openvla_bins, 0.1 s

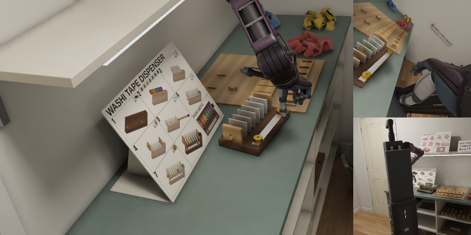R 291 -27 1120, 14 83 53, 65 -48 59, 60, tips 12 3 104, 20 75 105, 5 75 105, -8 34 55, -18 34 49. Base. Camera 785, -14 -84 -53

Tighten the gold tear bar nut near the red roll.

done
